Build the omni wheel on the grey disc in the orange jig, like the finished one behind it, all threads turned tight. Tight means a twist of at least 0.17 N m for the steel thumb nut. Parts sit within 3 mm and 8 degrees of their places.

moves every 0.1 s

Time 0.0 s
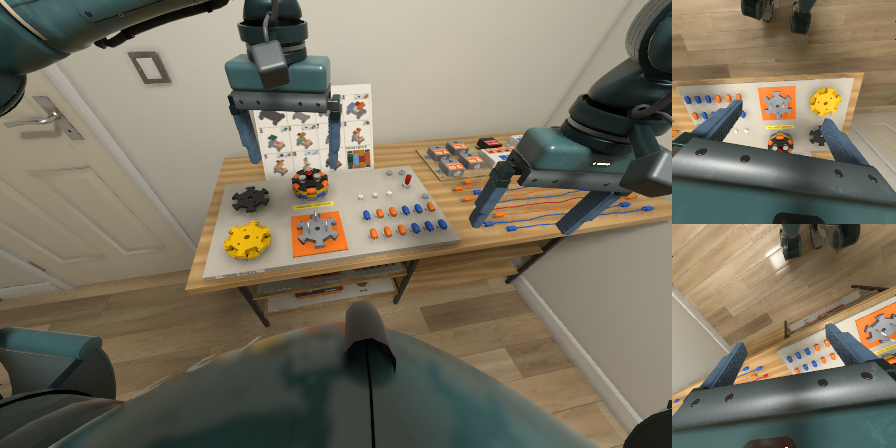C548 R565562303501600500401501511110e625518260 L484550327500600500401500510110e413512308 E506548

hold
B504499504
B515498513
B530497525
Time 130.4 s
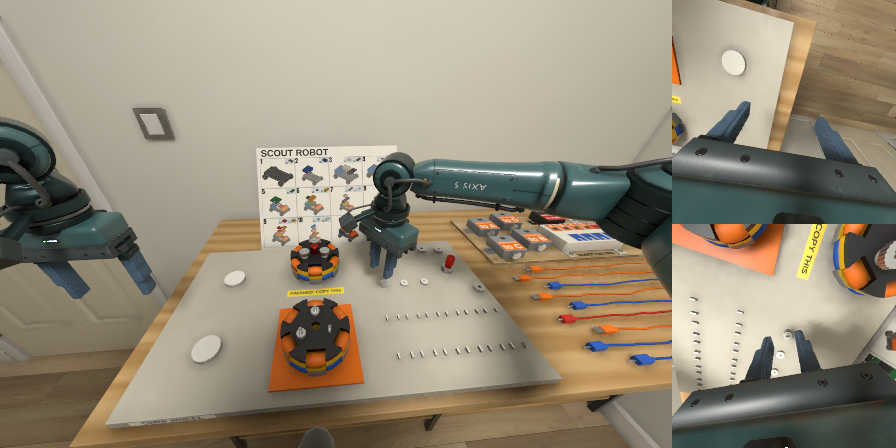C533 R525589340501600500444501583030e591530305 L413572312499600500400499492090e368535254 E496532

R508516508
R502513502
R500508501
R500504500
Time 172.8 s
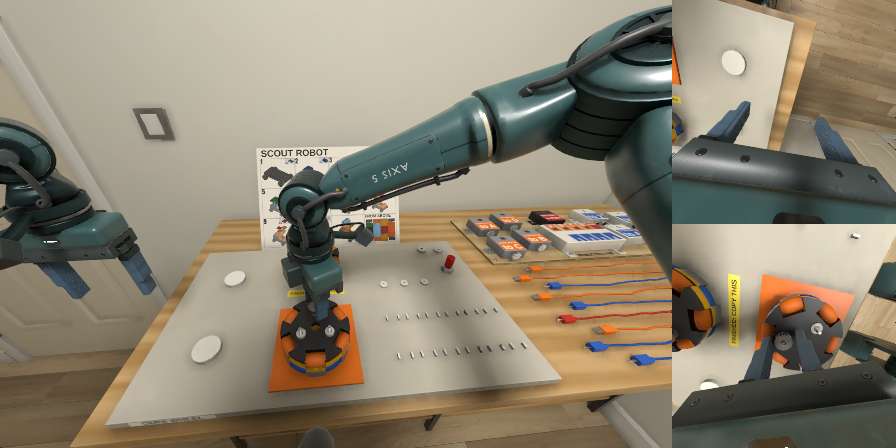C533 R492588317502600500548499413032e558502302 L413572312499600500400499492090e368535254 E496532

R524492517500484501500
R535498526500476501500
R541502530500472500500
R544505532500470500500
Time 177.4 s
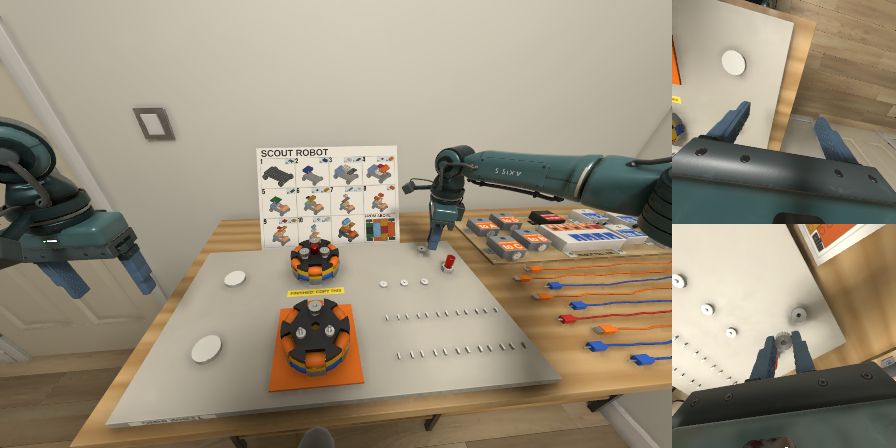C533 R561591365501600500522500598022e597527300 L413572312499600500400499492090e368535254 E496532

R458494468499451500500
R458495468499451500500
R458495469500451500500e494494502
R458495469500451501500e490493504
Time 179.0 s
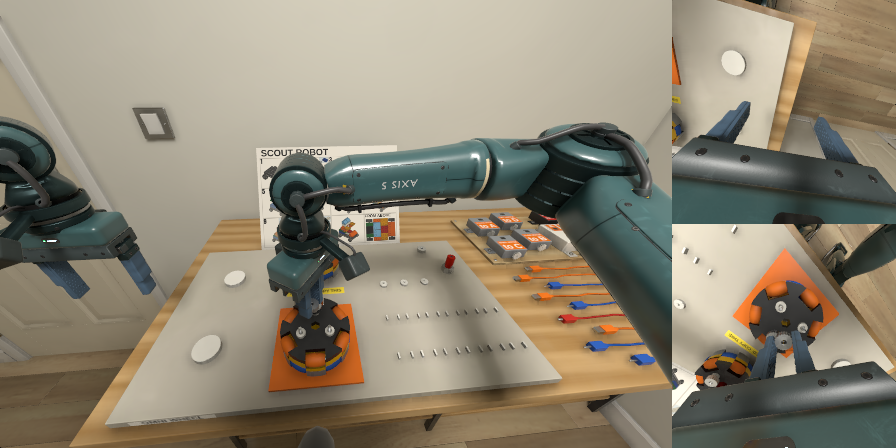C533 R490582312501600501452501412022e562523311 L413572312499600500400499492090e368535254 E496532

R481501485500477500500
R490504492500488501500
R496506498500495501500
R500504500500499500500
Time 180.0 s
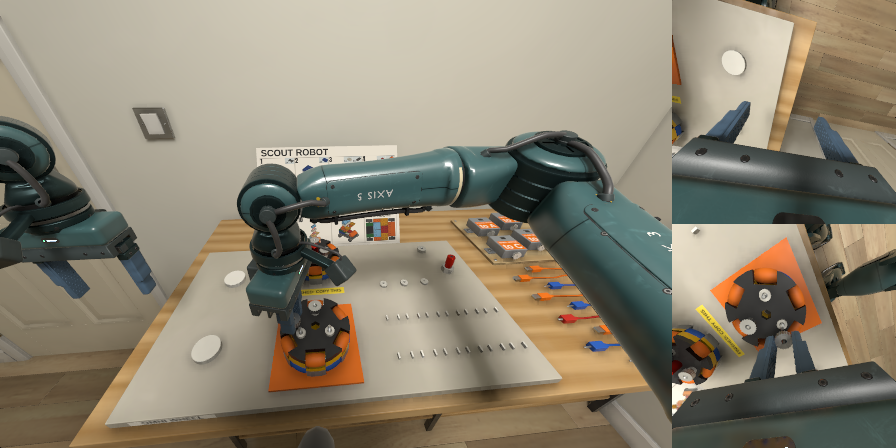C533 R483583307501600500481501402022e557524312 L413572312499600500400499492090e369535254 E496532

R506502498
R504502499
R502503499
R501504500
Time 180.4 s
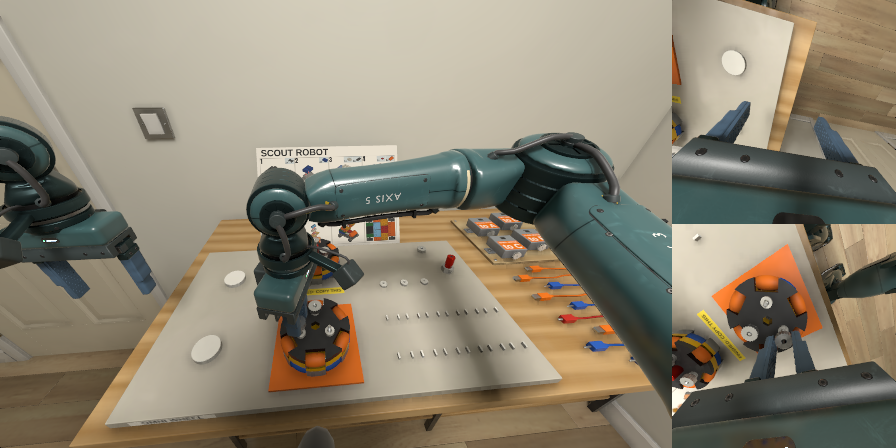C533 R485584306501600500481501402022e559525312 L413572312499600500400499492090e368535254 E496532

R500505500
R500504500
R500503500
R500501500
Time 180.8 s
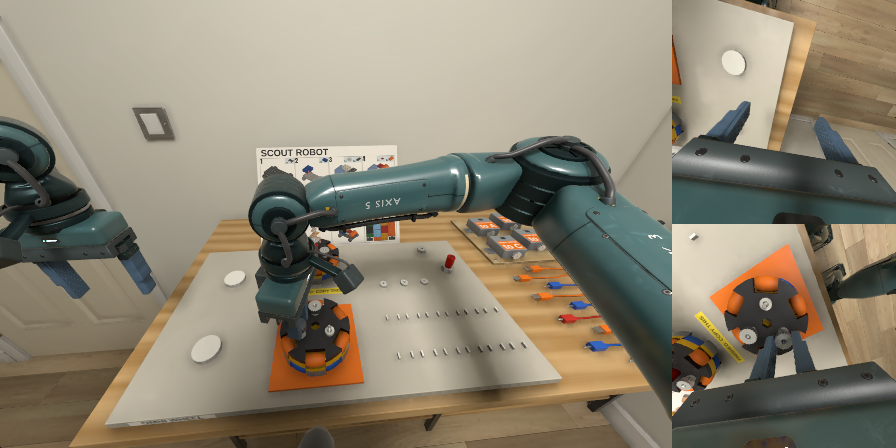C533 R485586306501600500481501402022e559526312 L413572312499600500400499492090e368535254 E496532

hold
hold
R500503500500504500500
R500505500500511500500
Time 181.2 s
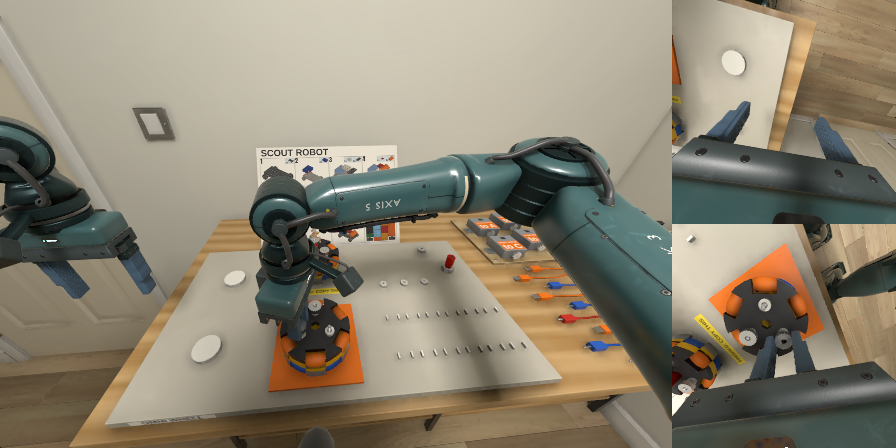C533 R486587306501600500476501403022e559526312 L413572312499600500400499492090e368535254 E496532

R500504500500527500500
R500501500500544500500e500491498
R500501501500552500500
R500501501500554500500
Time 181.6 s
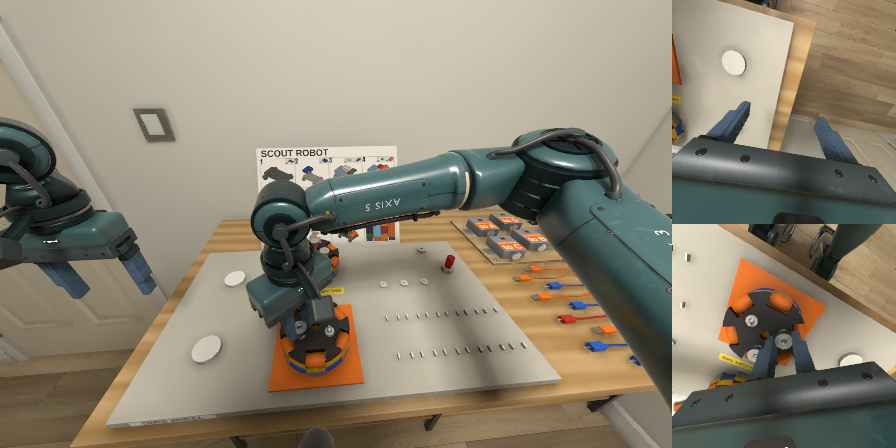C533 R486588306501600500422501437022e559524312 L413572312499600500400499492090e368535254 E496532

R500501501500555500500e499488496
R500501501500555500500
R500501500500556500500
R500501500501556500500
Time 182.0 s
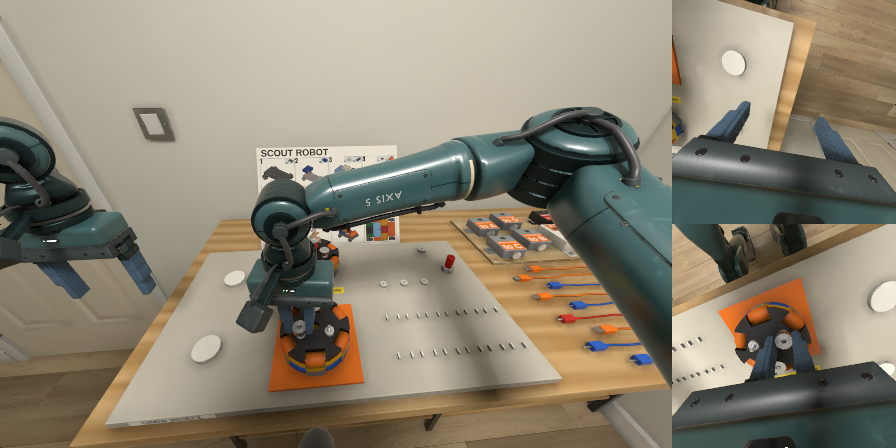C533 R486587306501600500401501516022e558519310 L413572312499600500400499492090e368535254 E496532

R500501500500555500500
R500501500500555500500e497486495
R500501500500555500500
R500501500500555500500
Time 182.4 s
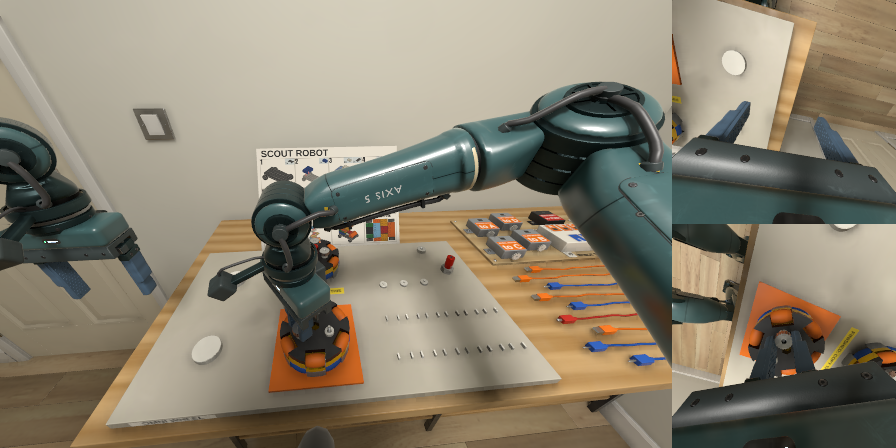C533 R486588306501600500445500583022e557513308 L413572312499600500400499492090e368535254 E496532

R500501500500555500500e494485492
R500501500500555500500
R500501500500555499500
R500501500500555499500
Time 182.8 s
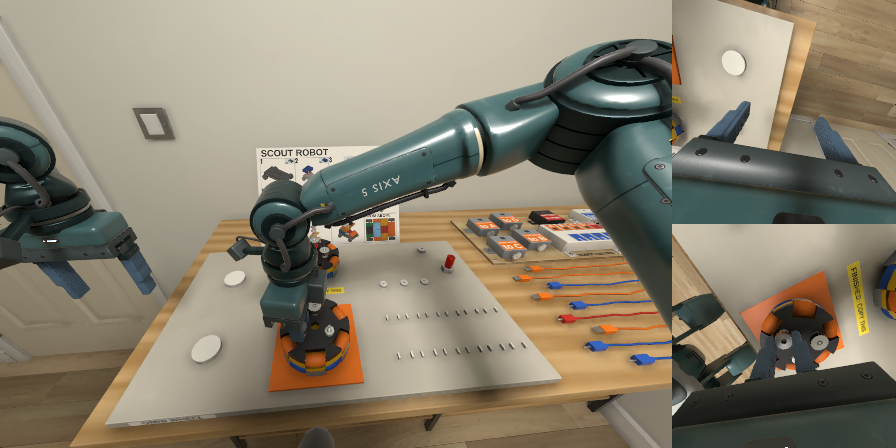C533 R486587306502600500524499597022e555507305 L413572312499600500400499492090e368535254 E496532

R500501500500555500500
R500501500500555500500e492482489
R500501500500556500500
R500501500500556500500
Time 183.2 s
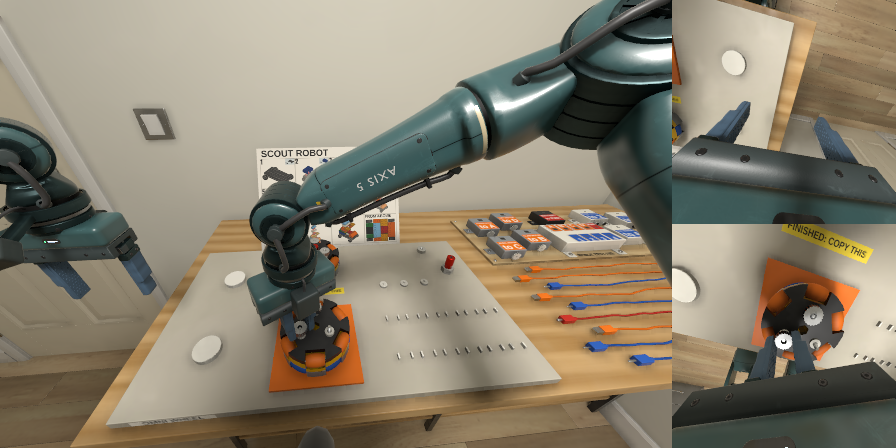C533 R486588306501600500588499547022e552500300 L413572312499600500400499492090e368535254 E496532

R500501500500555499500
R500501500500555499500
R500501500500555500500
R500501500500554499500
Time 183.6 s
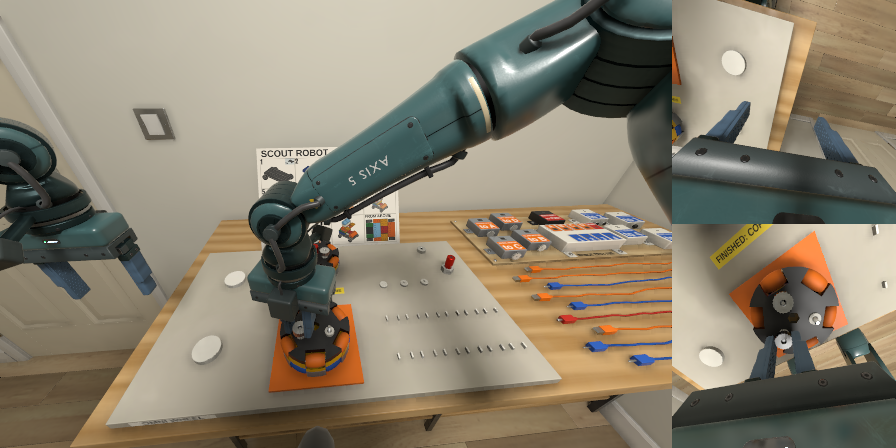C533 R486588306501600500594499467022e548493294 L413572312499600500400499492090e368535254 E496532

R500501500500549499500
R500501500500542499500e485487482
R500501500500530499500
R501501500500518499500
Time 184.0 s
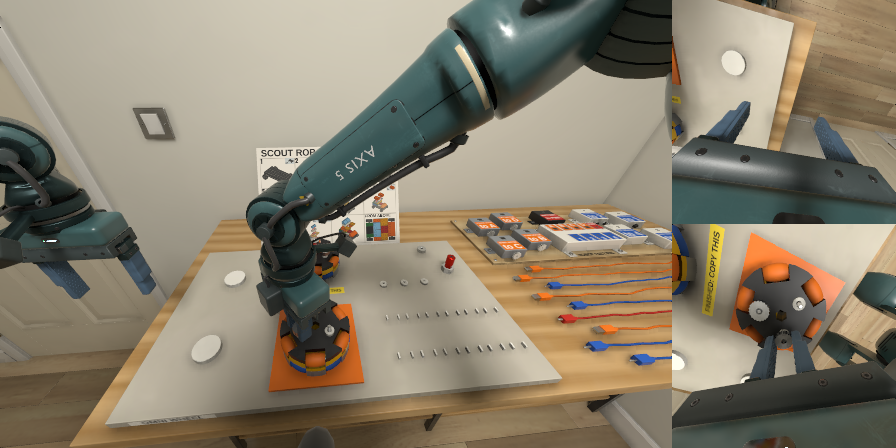C533 R486587306501600500563499422022e542488288 L413572312499600500400499492090e369535254 E496532

R501501500500508500500
hold
hold
R500501500500487499510
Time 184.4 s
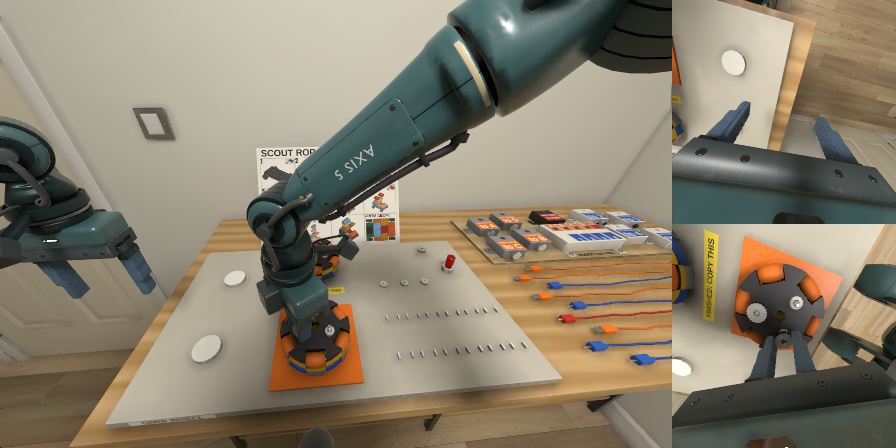C533 R486587306501600500559500419022e541487287 L413572312499600500400499492090e369535254 E496532

R501501500500472500508
R500500500500458500500
R500499500500448500500
R500500500500443500500
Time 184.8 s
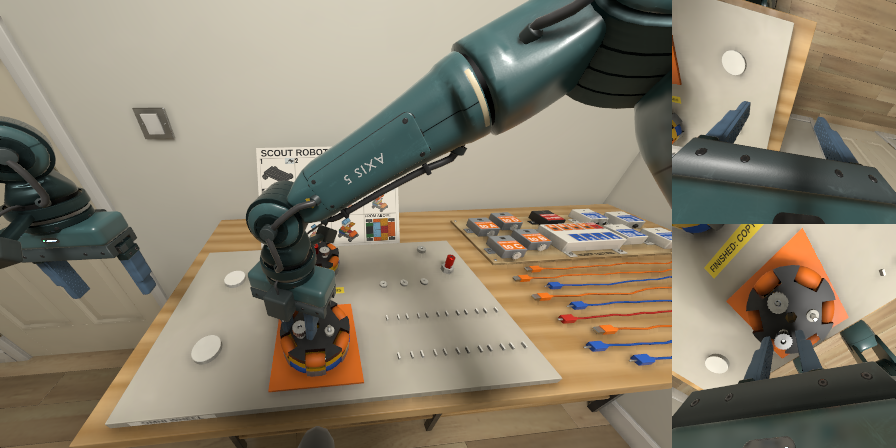C533 R486587306502600500594498466032e546492293 L413572312499600500400499492090e368535254 E496532

R501500500500442501500
R501500500500443500500
R500499500500443500500
R499500500500442500500
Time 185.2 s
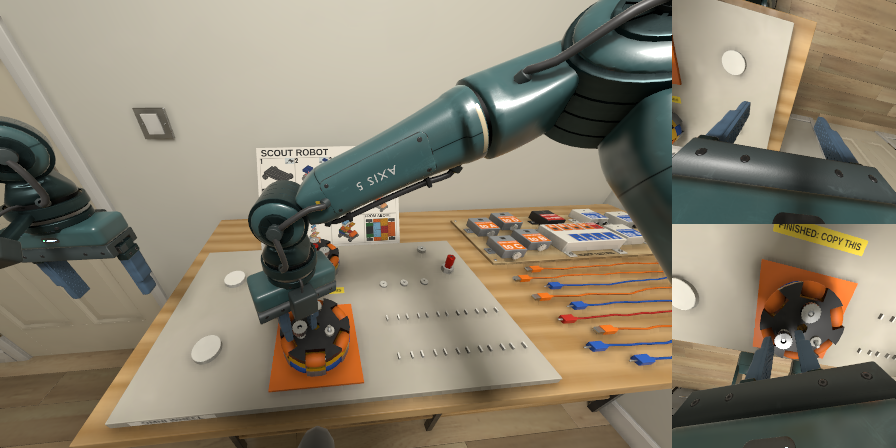C533 R486587306501600500581499559030e552500300 L413572312499600500400499492090e369535254 E496532

R500500501500442500500e508516511
R500500501500443500500
R500500501499443500500
R500500500499443500500
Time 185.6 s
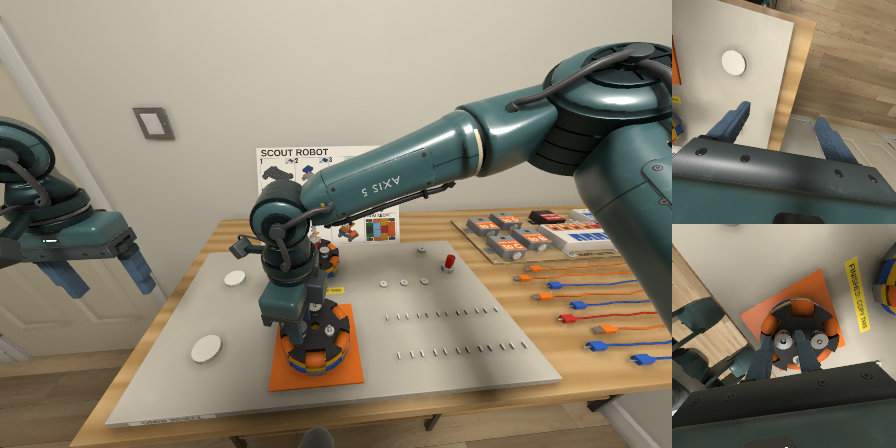C533 R486587306502600500508500600030e555507305 L413572312499600500400499492090e368535254 E496532

R500500500500443500500e505513507
R500500500500443500500
R499500500500442500500
R499501501500442500500e503513506
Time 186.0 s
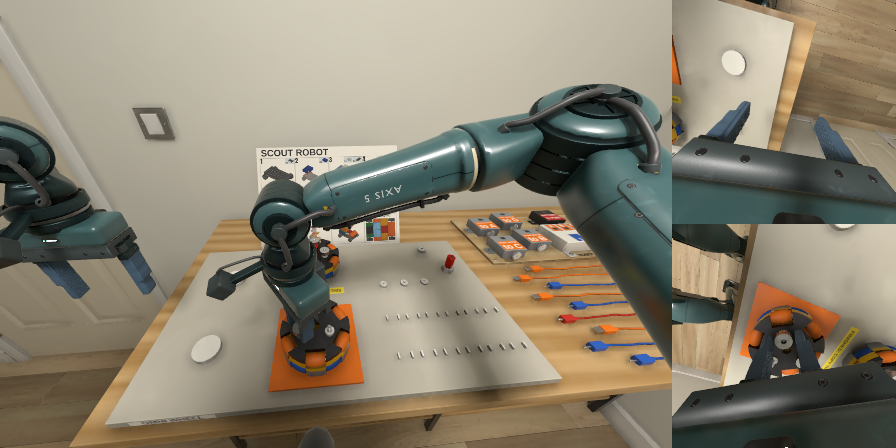C533 R486588306501600501429501570030e557514308 L413572312499600500400499492090e368535254 E496532

R500500501500443500500
R500500500500443500500
R499500500500442500500
R499500500500442500500e500510503
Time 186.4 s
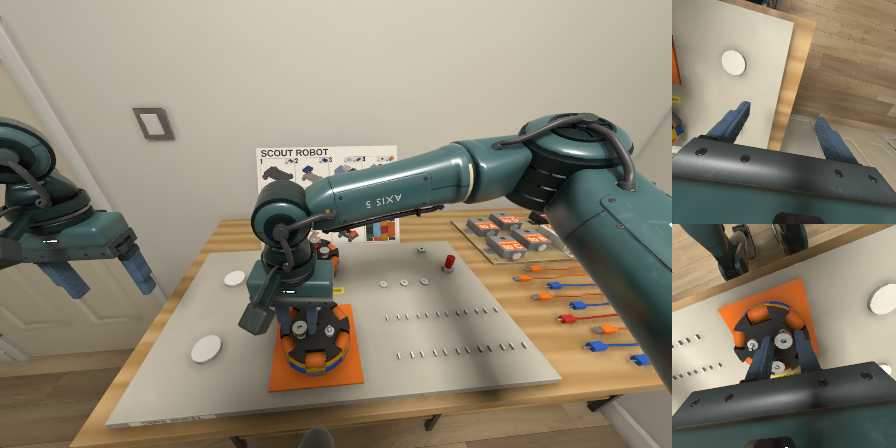C533 R486588307501600501400501491030e559520310 L413572312499600500400499492090e368535254 E496532

R499500500500443500500
R500500499500443500500
R500500499500443499500
R499500500500447500500e499507502
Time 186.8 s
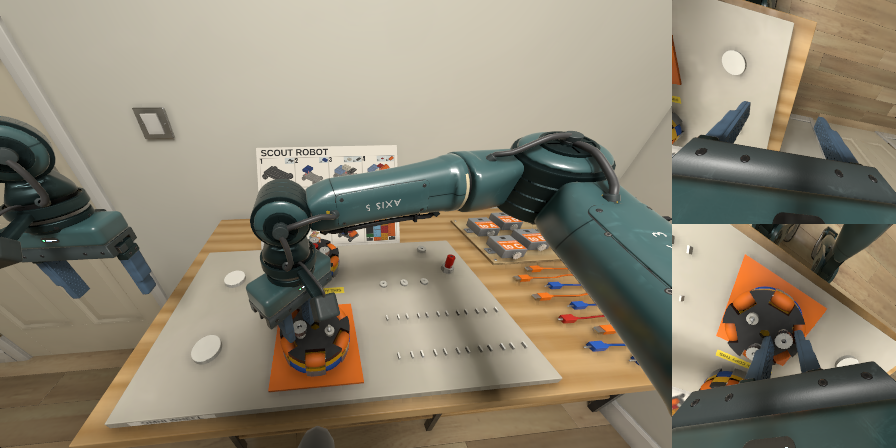C533 R486587306501600501441501419030e559524312 L413572312499600500400499492090e368535254 E496532

R499500500500455500500
R500500500500468500500
R500500500500482500485
R500500500500504500500
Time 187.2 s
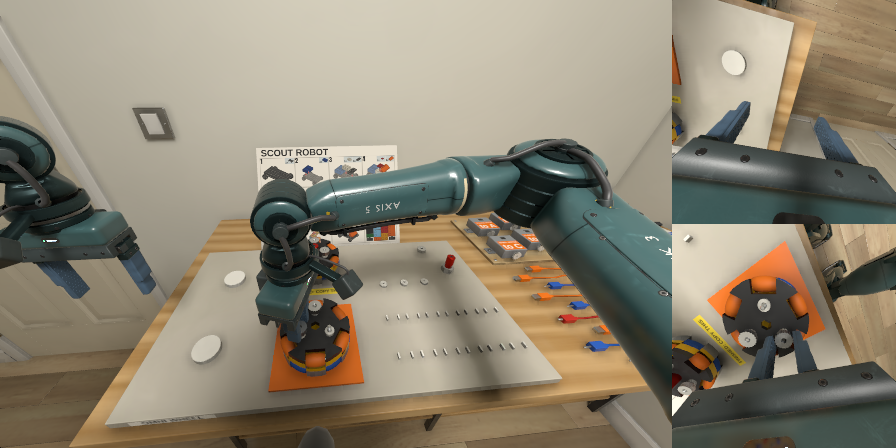C533 R485587306501600501477501403025e559526312 L413572312499600500400499492090e368535254 E496532

R500500500500524500500
R501500500500541500500
R501501500500552500500e499489497
R501501500500556500500
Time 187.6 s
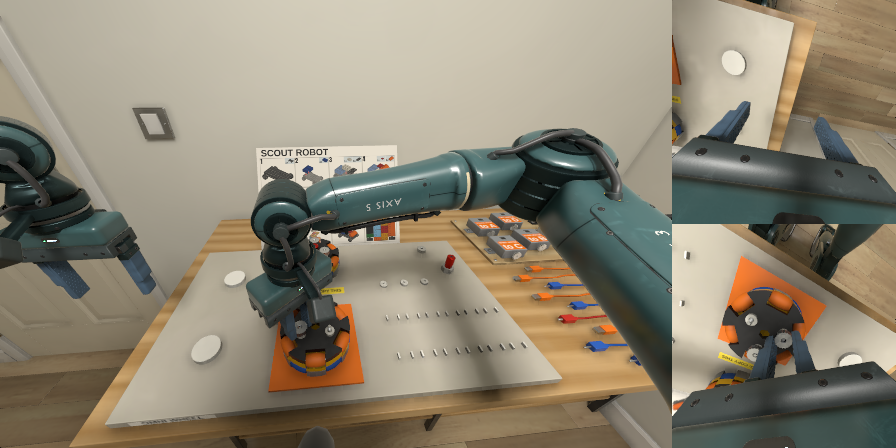C533 R486588307501600501430501429022e559524312 L413572312499600500400499492090e368535254 E496532

R501501500500557500490
R500501500500558500500
R500501500499558500500e497487496
R500501499500558500500
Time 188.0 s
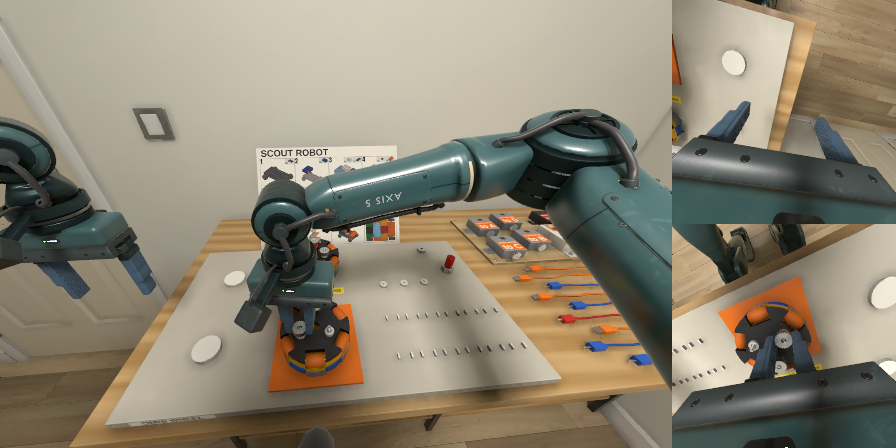C533 R486588307501600501402501519022e558519310 L413572312499600500400499492090e368535254 E496532

R500501499500557500500
R500501499500557500500
R500501499500558500500e497486494
R500501500500558500500
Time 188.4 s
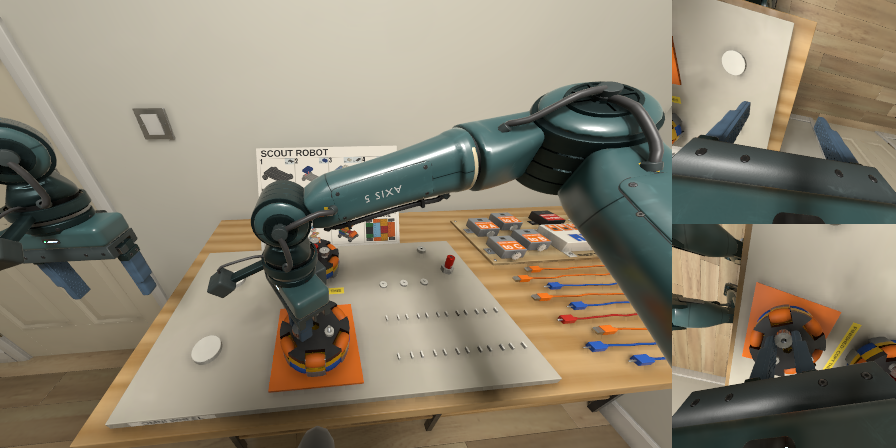C533 R486588306502600501451500587022e557513308 L413572312499600500400499492090e368535254 E496532

R499501500500557500500
R499501500500557500500e495485492
R499501500500558500500
R499501500500558500500
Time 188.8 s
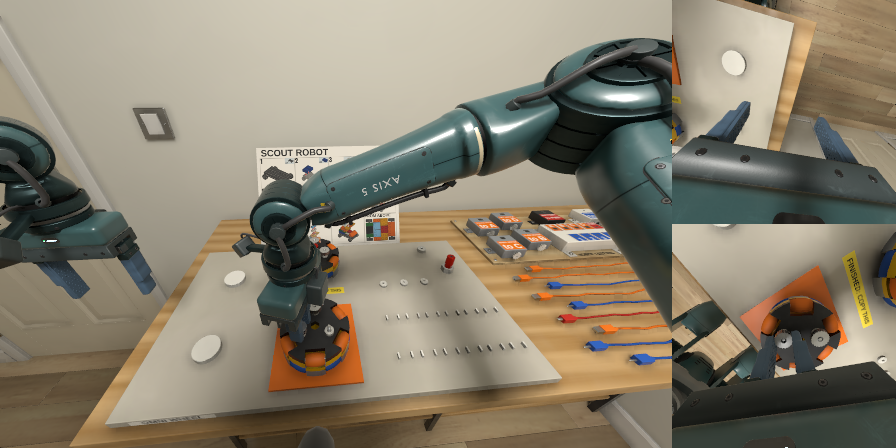C533 R486587306502600500534499594022e555507305 L413572312499600500400499492090e368535254 E496532

R499501500500557500500
R499501500501557500500e491482488
R499501500501558500500
R499501501500558500500
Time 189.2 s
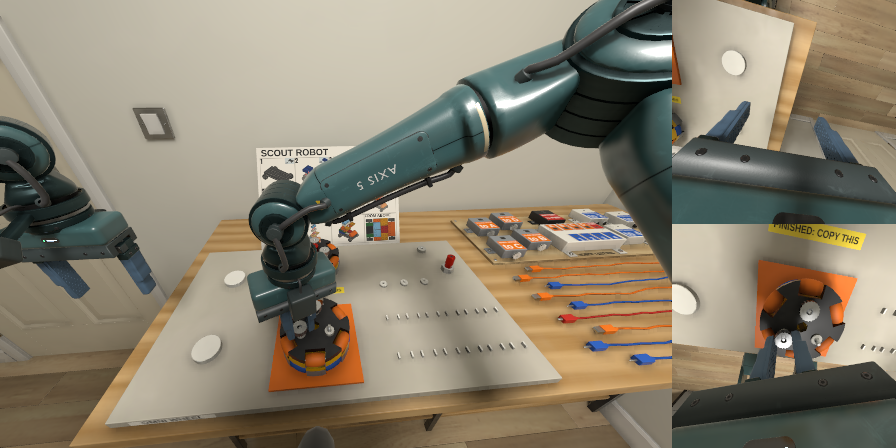C533 R486587306501600500594499534022e552500300 L413572312499600500400499492090e368535254 E496532

R500501501500557500500
R500501501501557499500e485481483
R500501501500557499500
R500501501500553499500
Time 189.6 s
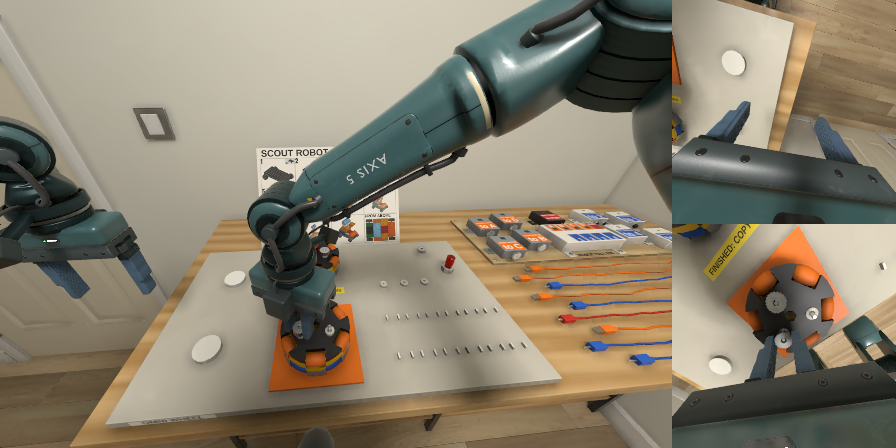C533 R486587306501600500588499452022e547492293 L413572312499600500400499492090e369535254 E496532

R500501501500546499500
R501501500501532499500
R501501500500519499500
R501501500500509500500
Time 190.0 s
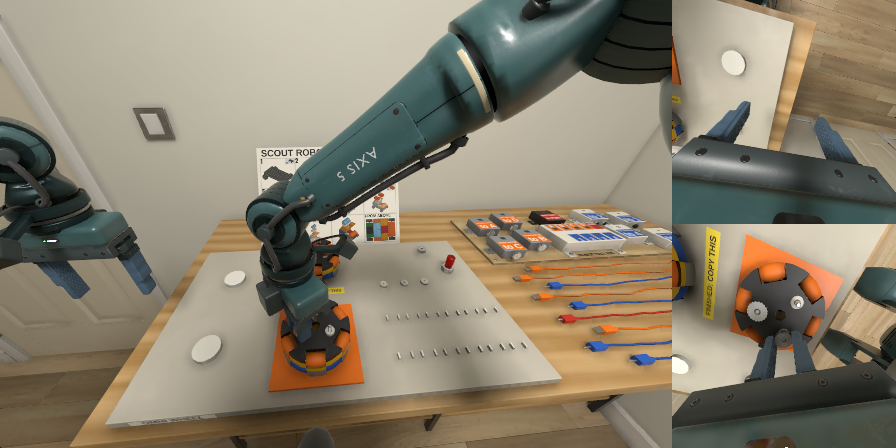C533 R486587306501600500561499421022e543488288 L413572312499600500400499492090e369535254 E496532

hold
hold
R501501500500487500510
R501501500500472500508
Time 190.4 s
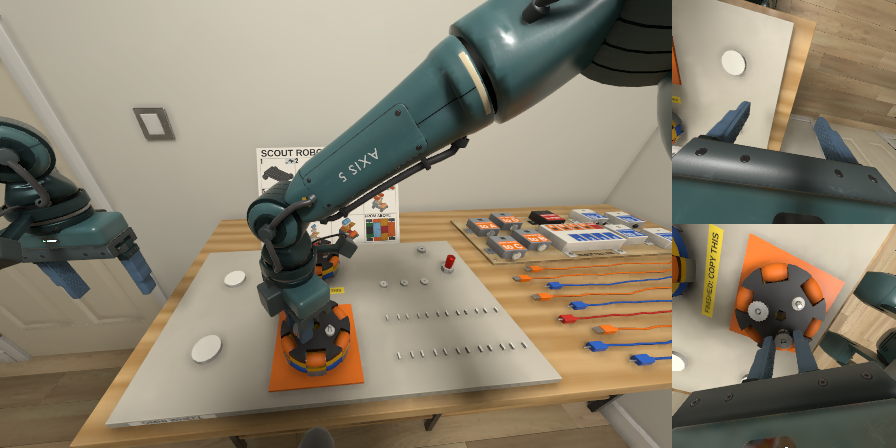C533 R486588306501600500569499428031e543489289 L413572312499600500400499492090e369535254 E496532

R500500500500457500500
R500500500500447500500
R500500500500443500500
R501500500500443500500
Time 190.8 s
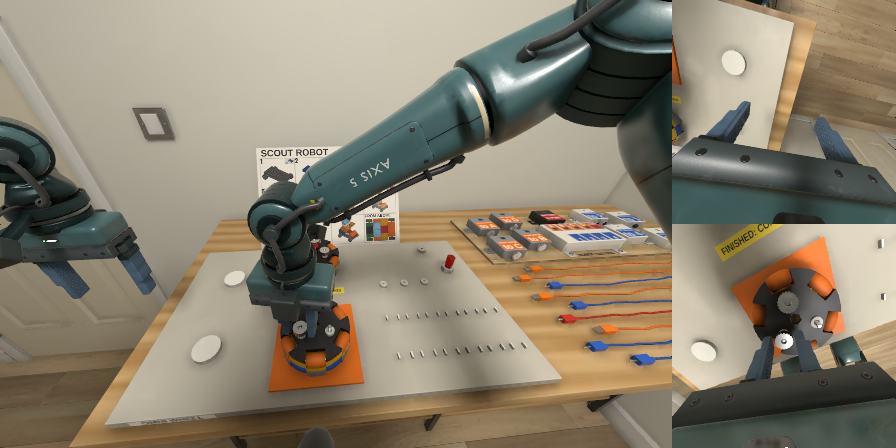C533 R486588306501600500600499498030e549495296 L413572312499600500400499492090e368535254 E496532

R501500500500443500500e511515513
R500500500500443500500
R500500501500443500500
R500500501500443500500
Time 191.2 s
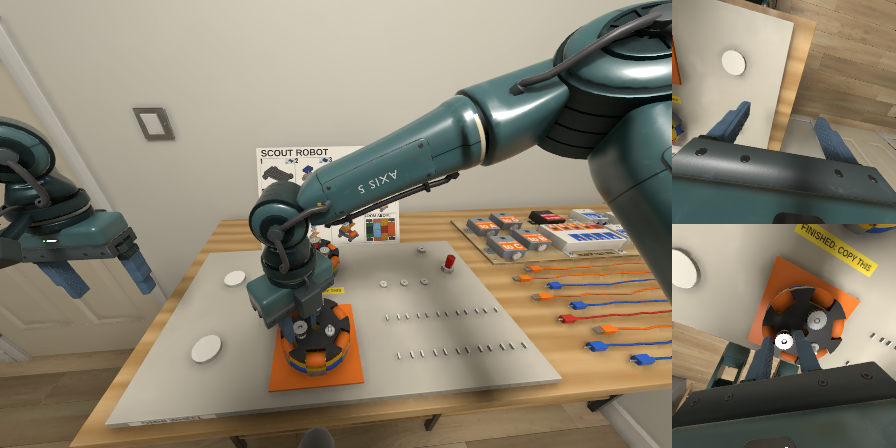C533 R486588306502600500567499574030e553502302 L413572312499600500400499492090e368535254 E496532

R500500501500442500500e507516510
R500500500500442500500
R500500501500443500500
R500500501499443500500e505515508
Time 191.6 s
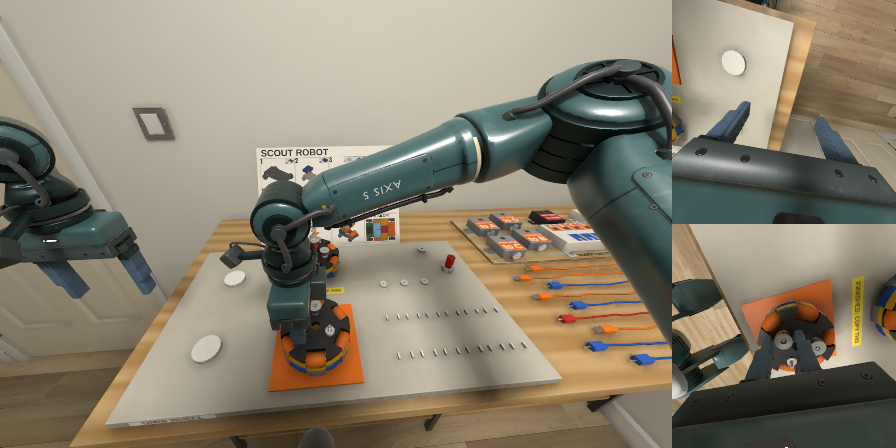C533 R486588307502600501486500599030e556510306 L413572312499600500400499492090e368535254 E496532

R500500500499443500500
R499500500500442500500
R499500501500442500500e503512505
R499500501500442500500
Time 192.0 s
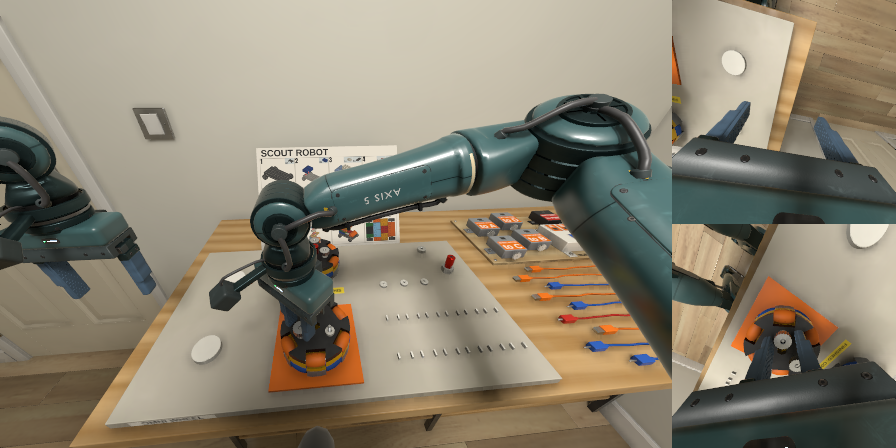C533 R486588307502600501422501562030e558516309 L413572312499600500400499492090e368535254 E496532

R500500500500443500500
R500500500500443500500
R499500500500442500500e500509503
R499500499500442500500
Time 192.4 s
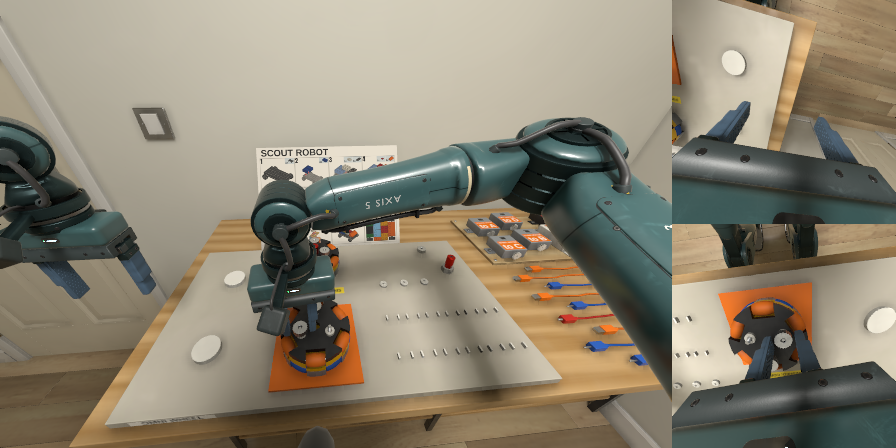C533 R486588307501600501405502470030e559521311 L413572312499600500400499492090e368535254 E496532

R499500499500443500500
R500501500500443500500
R500500500500447500500
R500500499500454500500e500504501
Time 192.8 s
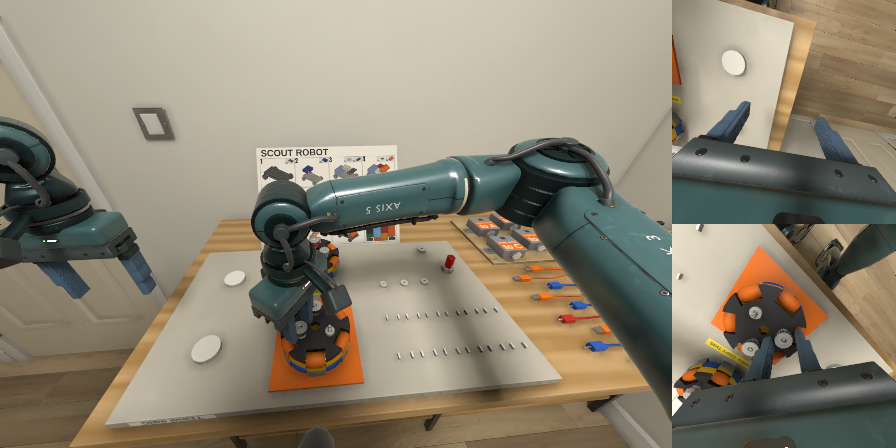C533 R485588306501600501456501410030e559526312 L413572312499600500400499492090e368535254 E496532

R500500499500468500500
R500500500500483499485
R500500500500504500500
R500500500500524500500
